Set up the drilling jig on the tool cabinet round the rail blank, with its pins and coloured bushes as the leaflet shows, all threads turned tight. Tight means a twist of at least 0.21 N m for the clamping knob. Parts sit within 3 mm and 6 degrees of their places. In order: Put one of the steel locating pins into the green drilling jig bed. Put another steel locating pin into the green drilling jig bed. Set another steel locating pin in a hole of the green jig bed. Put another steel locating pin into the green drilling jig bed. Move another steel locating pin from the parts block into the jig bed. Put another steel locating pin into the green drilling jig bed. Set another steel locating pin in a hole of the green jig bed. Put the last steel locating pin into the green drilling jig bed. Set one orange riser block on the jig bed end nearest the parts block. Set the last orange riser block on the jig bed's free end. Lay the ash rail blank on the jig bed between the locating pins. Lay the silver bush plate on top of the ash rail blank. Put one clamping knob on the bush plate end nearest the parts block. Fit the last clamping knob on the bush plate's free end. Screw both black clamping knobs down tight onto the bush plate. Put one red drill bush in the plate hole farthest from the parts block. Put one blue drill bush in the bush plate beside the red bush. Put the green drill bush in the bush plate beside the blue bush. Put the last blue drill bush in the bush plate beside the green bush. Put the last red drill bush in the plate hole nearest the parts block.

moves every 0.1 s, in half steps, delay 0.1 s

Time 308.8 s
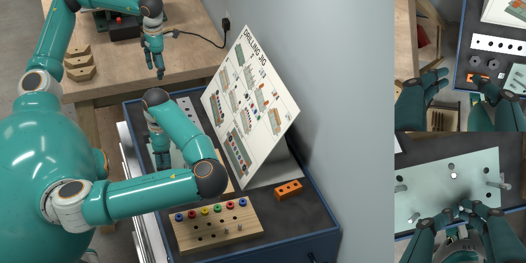C542 R467816556505599491510490401000t500491645i512511647m488504645e498760494 L459794642500600500535500406043t500531645i512471647m488471647e393747674

Rt500497500i500503500m500503500
Rt500496500i500504500m500505500
Rt500496500i500504500m500505500
Rt500496500i500501500m500506501
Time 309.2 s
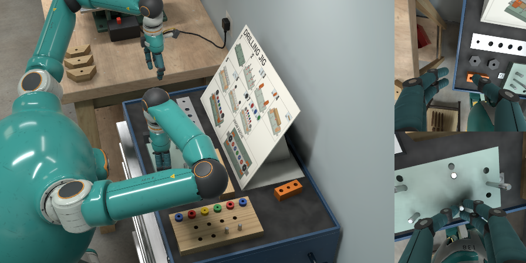C542 R467816556505599491510490401005t500488645i512514647m488506645e498759494 L459794642500600500535500406043t500531645i512471647m488471647e393747674

Rm500506502
hold
Rm500503501
Rm500502500
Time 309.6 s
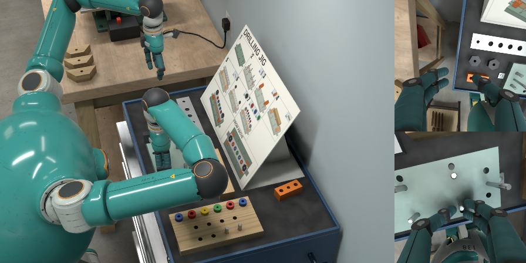C542 R467816556505599491510490401013t500484645i512515647m488514646e498759494 L459794642500600500535500406043t500531645i512471647m488471647e393747674

hold
Rm500501500
R500492500
R500476500
R502464492500498500500
R505458483500494500500
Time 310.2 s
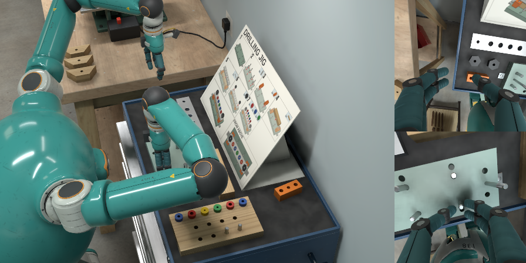C542 R467812556505599491510490401013t500484645i512515647m488515646e497757493 L459794642500600500535500406043t500531645i512471647m488471647e393747674

R511466459500486500500
R518480430500478500500
R528492408500474500500e484504396
R534496401498472499500e475504384
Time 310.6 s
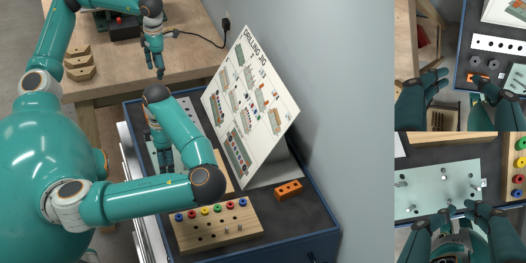C542 R470806547506599491520490402013t500484645i512515647m488515646e496756483 L459794642500600500535500406043t500531645i512471647m488471647e392747674

R543498406498472499500
R552498410500472500500
R564498415501472498500
R568498421499470498500
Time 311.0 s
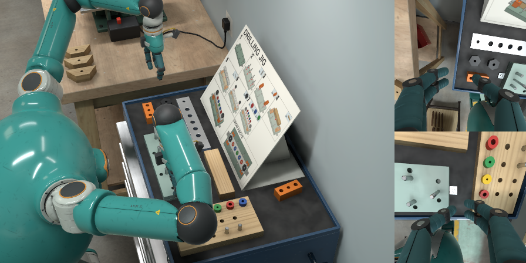C542 R481806524507600493542491410013t500484645i512515647m488515646e486759452 L459794642500600500535500406043t500531645i512471647m488471647e392747674

R575498427498470499500
R580498432498472499500
R579502436499472498500e458500454
R573506441499472498500e464498464
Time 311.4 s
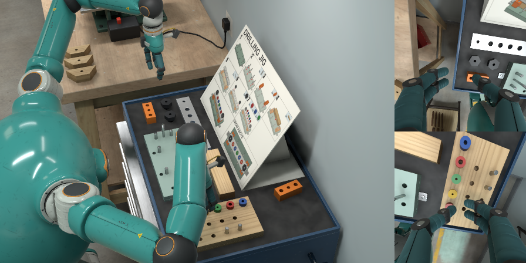C542 R495805511508600494558491419013t500484645i512515647m488515646e478761441 L459794642500600500535500406043t500531645i512471647m488471647e392747674

R558510453498478499500e476500475
R534518474500486500500
R515516490501492498500
R505512497
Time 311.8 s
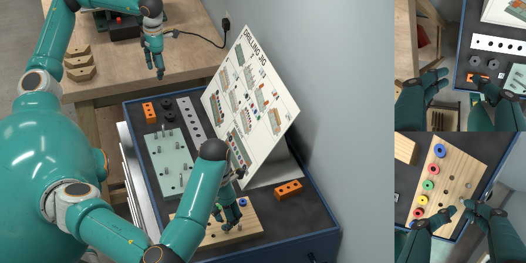C542 R508808500509599496571491430013t500484645i512515647m488515646e472761435 L459794642500600500535500406043t500531645i512471647m488471647e392747674

R500506500
hold
hold
hold
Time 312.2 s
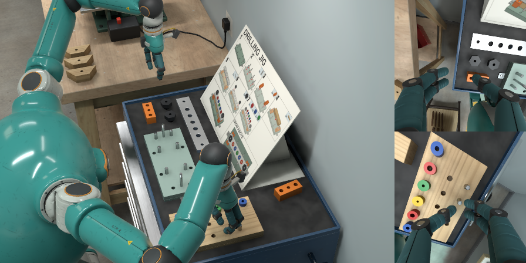C542 R508809500510599496571490430013t500484645i512515647m488515646e472761435 L459794642500600500535500406043t500531645i512471647m488471647e392747674

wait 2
R500508500
R500516500
R500520500
R500520500
R500520500
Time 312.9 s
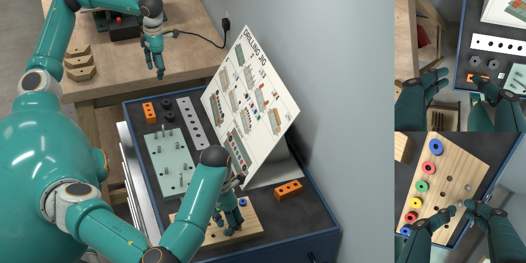C542 R508813500510599496571490430013t500484645i512515647m488515646e472762434 L459794642500600500535500406043t500531645i512471647m488471647e392747674

R500518500
R500510500
hold
Rt500503500i500496500m500496500
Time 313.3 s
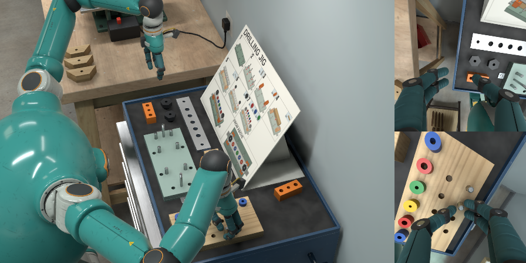C542 R508816500510599496571490430013t500484645i512515647m488515646e472763434 L459794642500600500535500406043t500531645i512471647m488471647e392747674

Rt500504500i500495500
Rt500504500i500495500m500495500
Rt500504500i500494500m500495500
Rt500504500i500494500m500495500
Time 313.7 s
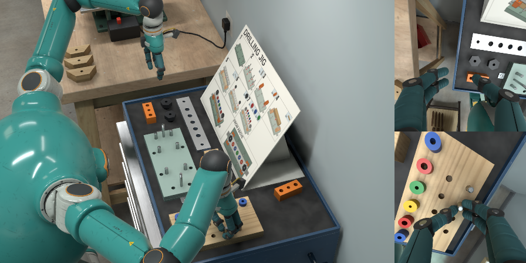C542 R508816500510599496571490430005t500488645i512511647m488510646e472763434 L459794642500600500535500406043t500531645i512471647m488471647e392747674

Rt500499500i500499499m500495500
Rt500501500i500497499m500499500
Rt500505498i500495498m500499499
Rt500507498i500494498m500498499
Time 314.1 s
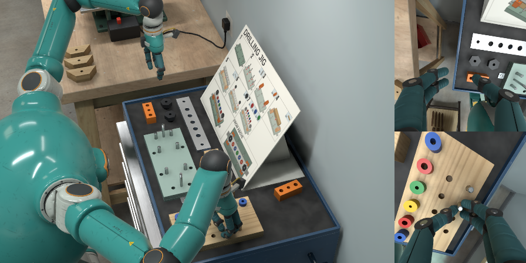C542 R508816500510599496571490430002t500489646i512509647m488506646e472763434 L459794642500600500535500406043t500531645i512471647m488471647e392747674

Ri500493498m500498499
Ri500493497
hold
Ri500492497
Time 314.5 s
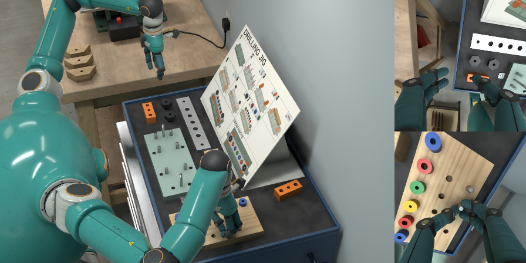C542 R508816500510599496571490430000t500490645i512510647m488505645e472763434 L459794642500600500535500406043t500531645i512471647m488471647e392747674

R500498500
R500484500
R499470502500498500500
R497460505500490500500
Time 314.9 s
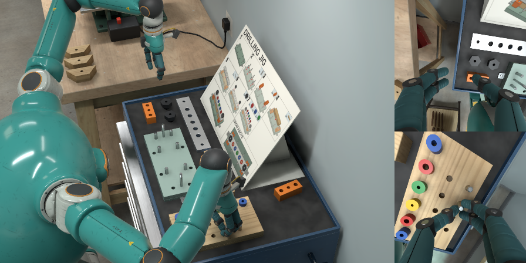C542 R508812500510599496571490431000t500490645i512510648m488505645e472762434 L459794642500600500535500406043t500531645i512471647m488471647e392747674

R493458511500478500500
R486464529500460500500
R477476548498442499500
R473486557498434499500
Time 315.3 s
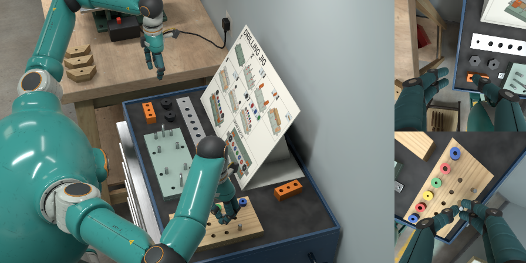C542 R505805507511599499588490454000t500490645i512510648m488505645e475761437 L459794642500600500535500406043t500531645i512471647m488471647e392747674

R470492558500432500500e527500530
R470494560499432502500e529498532
R470494560500434500500
R470494560500434500500
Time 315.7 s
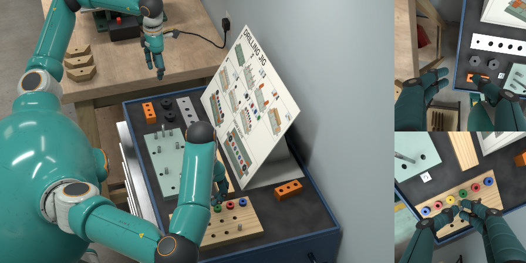C542 R499803518510599503599490496000t500490645i512510648m488505645e480761443 L459794642500600500535500406043t500531645i512471647m488471647e392747674

R470494558500434500500
R470494558500434500500
R472494561500434500500
R472496561502434501500
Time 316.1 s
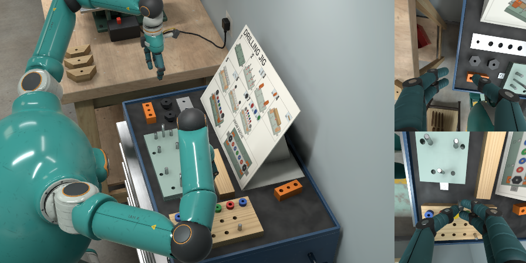C542 R492802533507599508586490550000t500490645i512510648m488505645e489764456 L459794642500600500535500406043t500531645i512471647m488471647e392747674

R473502557502436501500e526506552
R478518544500444500500
R486530531500458500500
R494532515500476500500
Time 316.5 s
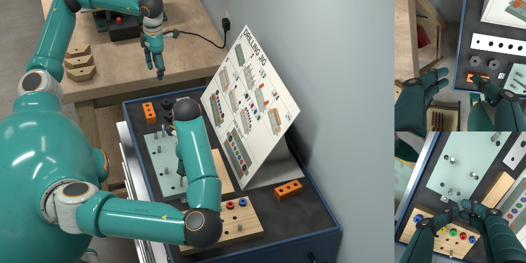C542 R487804542503599510561490578000t500490645i512510648m488505645e493765463 L459794642500600500535500406043t500531645i512471647m488471647e393747674

R497528503
R500520500
R500512500
hold
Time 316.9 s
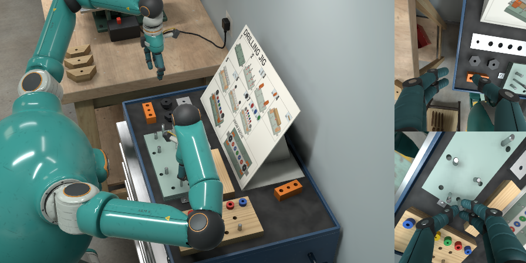C542 R487809543503599510556490582000t500490645i512510648m488505645e495769465 L459794642500600500535500406043t500531645i512471647m488471647e393747674

hold
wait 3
R498502499
R496506499
R496508501
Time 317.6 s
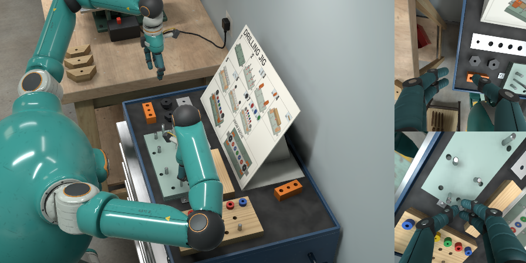C542 R486810543503599510556490582000t500490645i512510648m488505645e494769465 L459794642500600500535500406043t500531645i512471647m488471647e393747674

R498510501
R500512500
R500512500
R500510500
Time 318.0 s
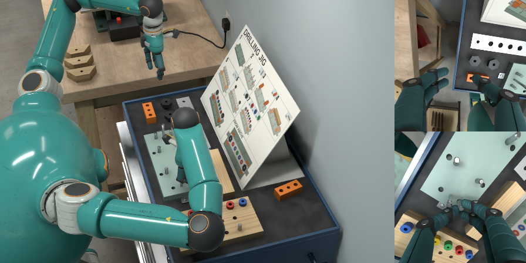C542 R486813543503599510556490582000t500490645i512510648m488505645e495771464 L459794642500600500535500406043t500531645i512471647m488471647e393747674

R500510500
R500510500
R500512500
R500508500
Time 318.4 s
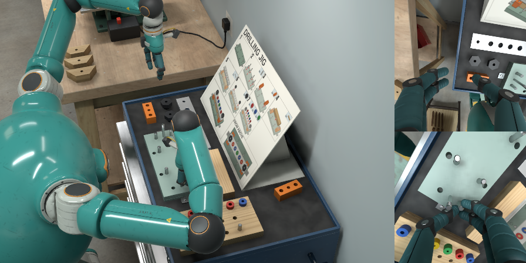C542 R486814543503599510556490582000t500490645i512510648m488505645e495771464 L459794642500600500535500406043t500531645i512471647m488471647e393747674

R500504500
hold
hold
Rt500503499i500494498
Rt500501500i500498500
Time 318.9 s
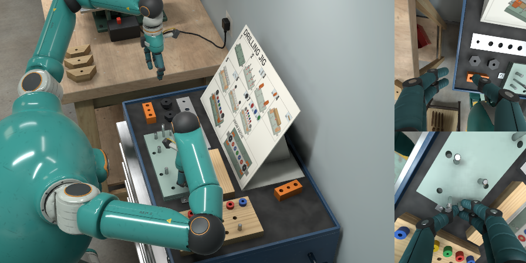C542 R486816543503599510556490582000t500490645i512510648m488505645e495772464 L459794642500600500535500406043t500531645i512471647m488471647e393747674

Rt500499500i500501500m500501500
Rt500498500i500502500m500503500
Rt500496499i500503499m500504500
Rt500496499i500504499m500505500
